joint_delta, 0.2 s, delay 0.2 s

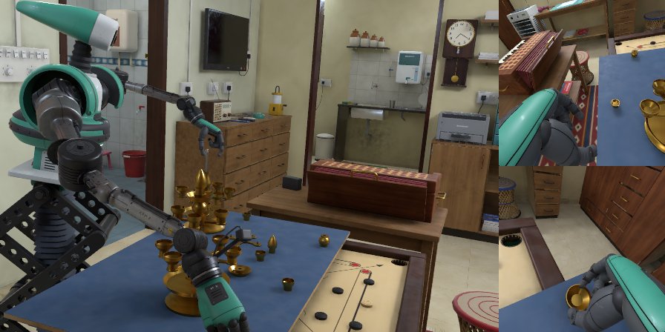R joints 46 59 -40 38 51 -34 67, 536 -708 63, 35 10 -93, 27 -96 -1, 20, tips 15 22 124, 16 70 125, 6 43 70, -10 40 62, -21 39 56. L joints 36 98 -37 123 87 -37 38, 459 303 254, 0 -36 -93, -100 1 -1, 28, tips 15 -17 124, 15 -77 125, 6 -43 74, -10 -40 66, -21 -39 59. Torso joints 226. Base. Camera 458 -1562 581, 8 98 -20, 100 -7 6

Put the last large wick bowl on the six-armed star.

R476543507578492468542485t501515497i501487497m500500496r500500496l500500498 L500501500500501501499501t500500500i500500500m500500500r500500500l500500500 B500500500
